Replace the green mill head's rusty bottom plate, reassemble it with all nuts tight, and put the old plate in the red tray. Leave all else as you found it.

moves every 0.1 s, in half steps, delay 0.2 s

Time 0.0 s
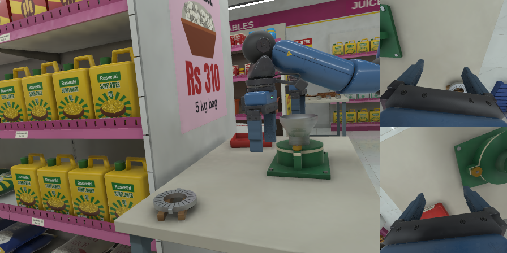C508 R605539520500600500445500416094e680506508 L540540411500600500445500417094e616504413

hold
R500494500 L500494500
R500482500e500482500 L500482500e500482500
R500470500e502466499 L500470500e502466499
R502468499e502464499 L502468499e502464499
R502478499e502478499 L502478499e502478499
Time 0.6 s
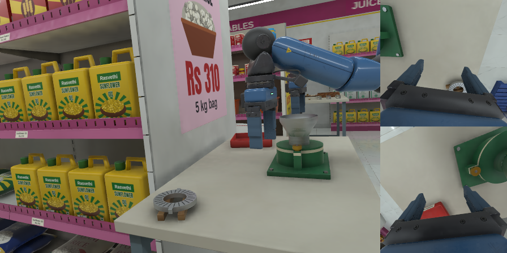C508 R605535520500600500445500416094e680502508 L539537411500600500445500417094e616500413

hold
R500500500 L500500500
hold
hold
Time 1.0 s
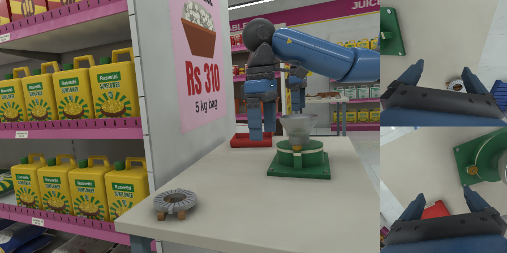C508 R605533520500600500445500416094e680499508 L540534411500600500445500417094e616498413

hold
R512494492500492506460 L529494515506506504460
R523492486500482513460 L558490533511512509460
R533490480500476517460 L581488544517516511460
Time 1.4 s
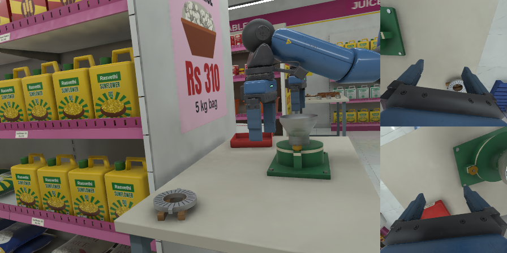C508 R605532519498600500447499415094e682500508 L542534412499600502443501418094e619499413

R538488476500472519500 L594486552518520515460
R538488476503472520465 L599486553519520517472
R536488475503472520500 L597486553518520515500
R536490475505472520500 L594488552515520514500
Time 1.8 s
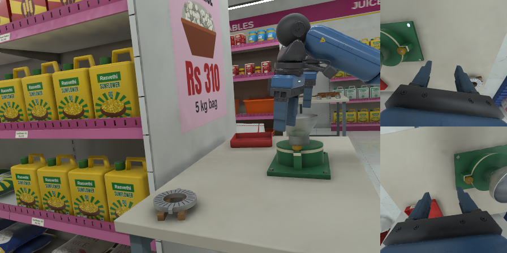C508 R614530514482598499468493405047e696503506 L564531424488598517431504428043e642503414

R538490474506470517500 L594488552510520511500
R541488473508468510500 L594488550505518507500
R548486473508468504500 L592490544499518504500
R546488473509470501500 L574492536497516503500
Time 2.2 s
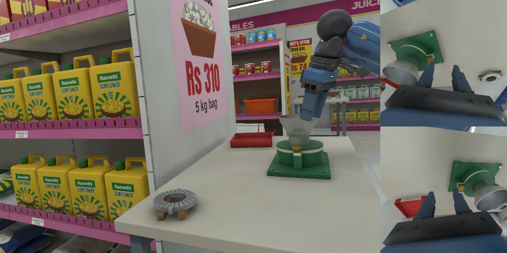C508 R622527509473596498489495401044e711503504 L582528434483596524422502438043e666502412

R539490478506474500500 L551494525499510503500
R521496486504486499500 L525498512500504500500
hold
L498500501
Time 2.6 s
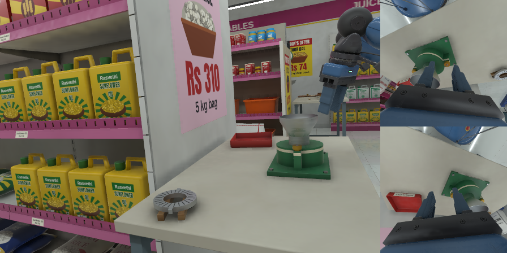C508 R630525504472596498507500400044e718503504 L595527440483596524417499444043e676499406

R498500501
hold
B505504503
B512510508
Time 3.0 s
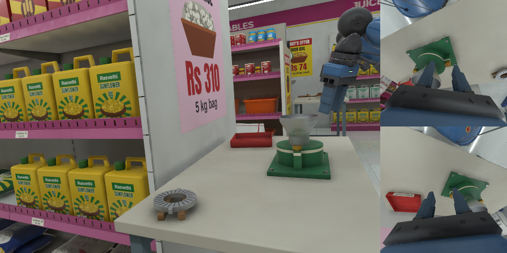C508 R630525504473596498507500400044e718503504 L594527440484596524417500444043e676499407

B521517513
B527522518
B533526522
B535529523
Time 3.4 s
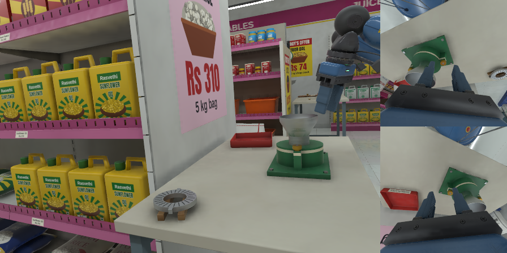C508 R619525501472596497511500401044e706503504 L586526436482595524419499441043e667499405

B536530523
B533528522
B529524520
B523519516
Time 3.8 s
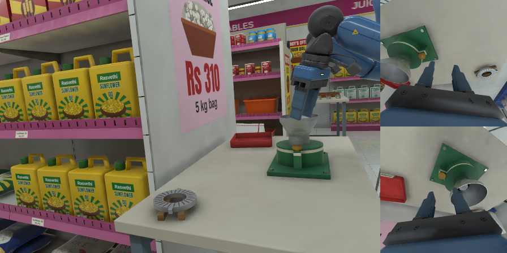C508 R593526493473596495518500402044e682503502 L565527425481596522424500436043e650499401

B516513511
B508506506
hold
hold
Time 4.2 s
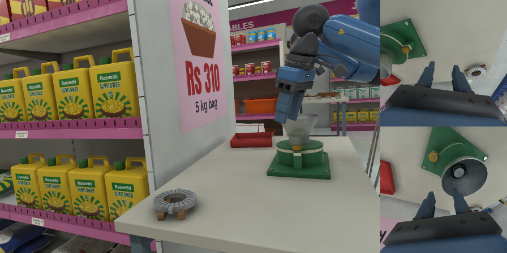C508 R581526487474596494522500402044e670503500 L555527419481596522426500433043e642499398

hold
hold
hold
hold
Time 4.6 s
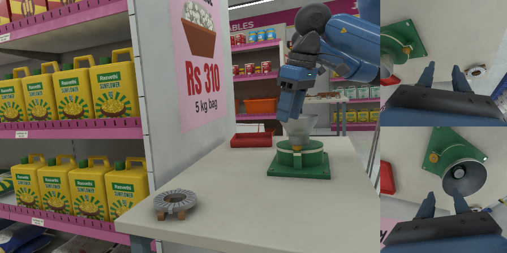C508 R583525488473596494522500402044e670503500 L557526420480596522426500433043e643499398

hold
hold
hold
R504500501
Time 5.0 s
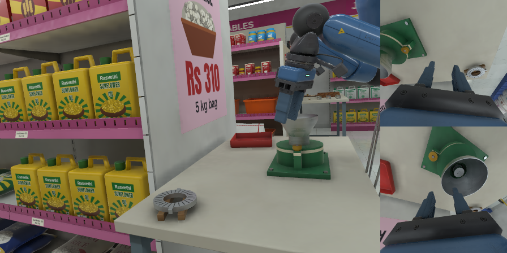C508 R582525488473596494522500402044e670503500 L556527419480596522426500433043e642499398

R505508502
R508520504
R505532502
R501536502
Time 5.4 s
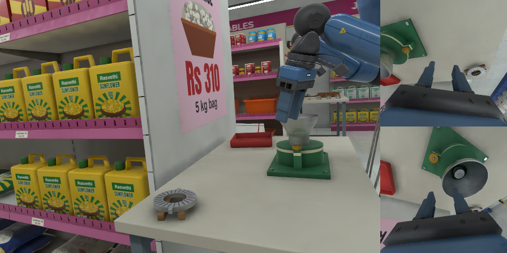C508 R584528488473596494522500402044e672503500 L557527419480596522426500433043e642499398

R500530500
R500522500
R500512500
hold
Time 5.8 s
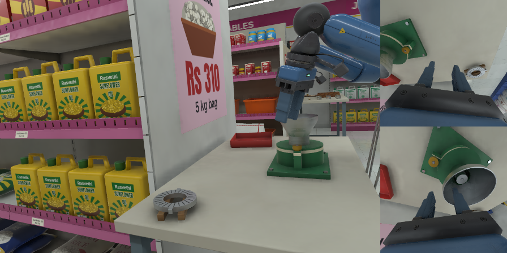C508 R584534489473596494522500402044e675502501 L557527419480596522426500433043e642499398

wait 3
R502498499500500500460
R500500500500500500460
R500500500500500500460
hold
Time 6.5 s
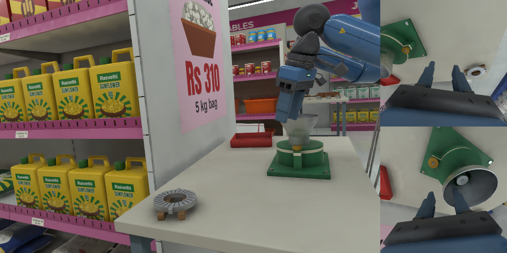C508 R584535489473596494522500402035e675502501 L557527419480596522426500433043e642499398

R500500500500500500472
hold
hold
hold
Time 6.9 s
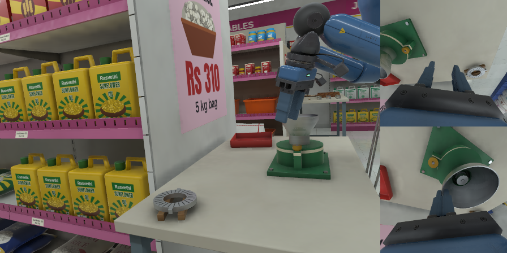C508 R583535489473596494522500402004e675502501 L557527419480596522426500433043e642499398

R502488499
R502466499
R500448500
R500442500
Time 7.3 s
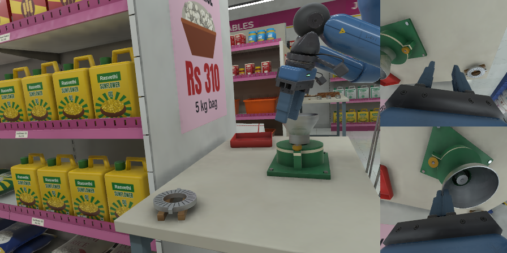C508 R584530488473596494522500402004e674502501 L557527419480596522426500433043e642499398

R494444506
R481450517500504500500
R464466530500508500500
R451484540498510501500
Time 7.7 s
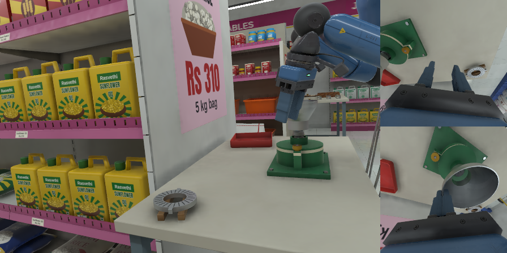C508 R582520490473596495521501402004e666503500 L557527419480596522426500433043e642499398

R439504549498512501500
R431524558500514500500
R428538561500514500500
R430544560501514502500
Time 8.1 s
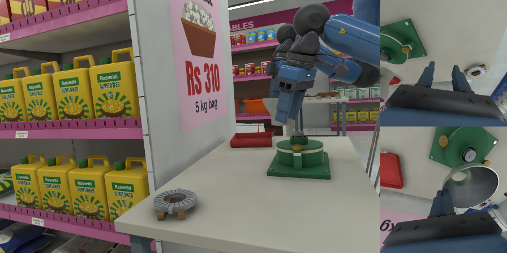C508 R569520501473596497512500401004e654503499 L557527419480596522426500433043e642499398

R432546560501514502500
R430548560501514502500
R429548558500514500500
R429548558500514500500
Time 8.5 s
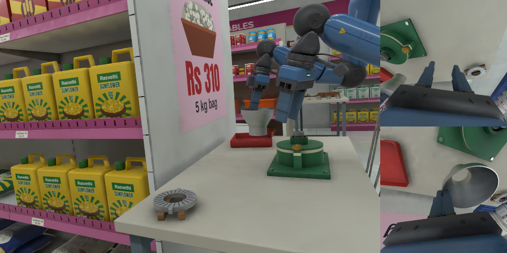C508 R551532516473596500500500400004e643502502 L557527419480596522426500433043e642499398

R431548558501514502500
R433552557501514502500
R443556549500512500500
R456558537498510501500
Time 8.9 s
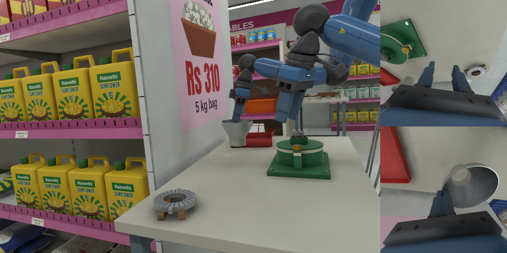C508 R537542527473596503490501400004e630498506 L556527419480596522426500433043e642499398

R472550522499508503500
R488536508
R500522500
R501508497500500500500
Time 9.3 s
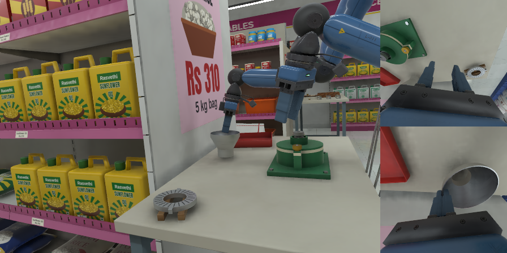C508 R530554533473596504484500401004e624496509 L556527420480596522426500433043e642499398

hold
hold
hold
R501504497500500500540
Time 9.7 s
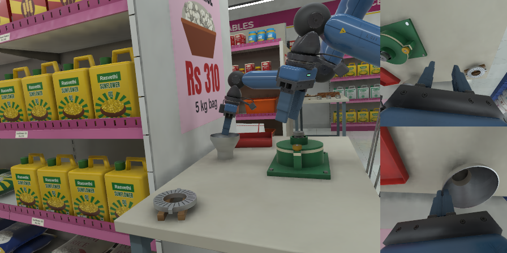C508 R530554533473596505484500401004e623495509 L557527419480596522426500433043e642499398

hold
hold
hold
R500502500
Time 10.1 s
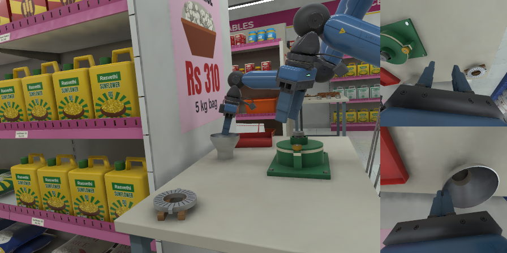C508 R531554533473596505484500401011e623496509 L557527419480596522426500433043e642499398

hold
hold
hold
R502488499 L506504513498506501500
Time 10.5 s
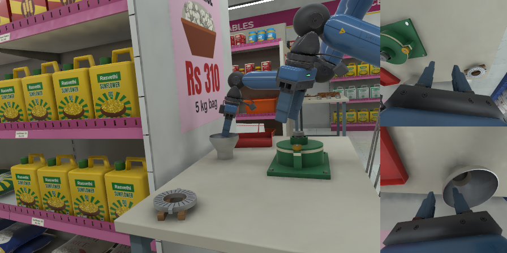C508 R530555533473596505484500401044e624496509 L557527419480596522426500433043e642499398

R500468500 L518512534497514503500
R507458495498504501500 L528518552495522504500
R519460489498508501500 L536524560490528501500
R540470475496514499500 L536530562487528498500
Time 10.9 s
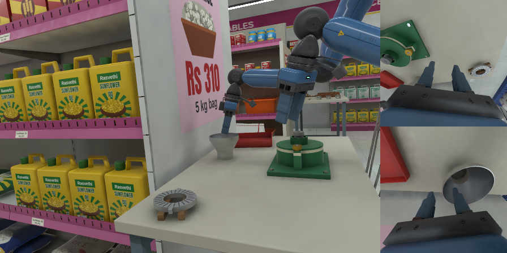C508 R531549533472596505483500401044e624496509 L560529426481596521420497441043e644498392

R563480461494520500500 L535534558485528494500
R578490452493524498500 L534534554485528493500
R586496449492526494500 L535536553485528493500
R589500450492526490500 L534538554484530491500
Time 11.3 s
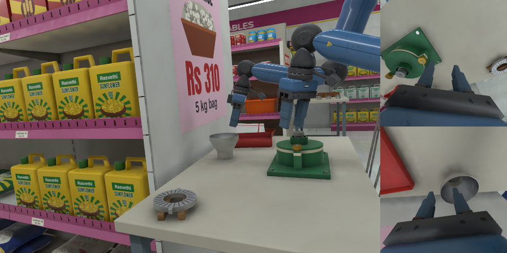C508 R546544524474596504467495406044e636500504 L569538441489599512407494463043e636499384

R590504450492526488500 L533540552486530490500
R588504448492526488500 L528542545488526489500
R588504448491526486500 L523542536488524489500
R590502448493526486500 L515540524493518492500
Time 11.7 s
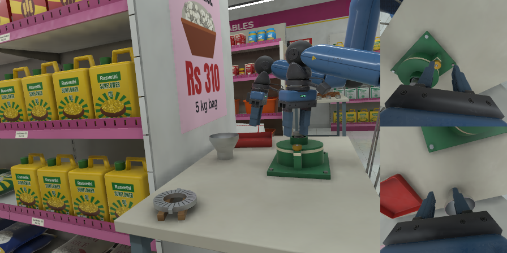C508 R564544514482598503451494413044e652503500 L575546450496600503402497481043e625502387

R590502448495526487500 L506534511
R590504448495526487500 L503528501
R590508448495528485500 L501522497500500500500
R575518455495524487500 L499514498500526500500
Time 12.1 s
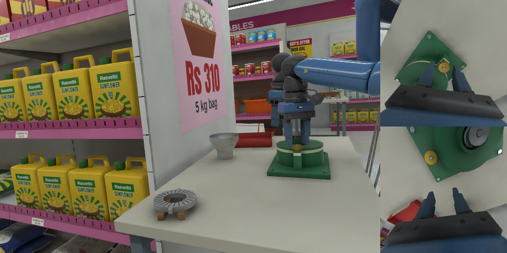C508 R583545503492600502434496425044e666503499 L577554454500600500401500489043e623502389

R553530469497518491500 L500504500500570500500
R530534483497512492500 L501500502500598500500
R513534494499506496500 L498500501500608500500
R501528497 L498500501500584500500
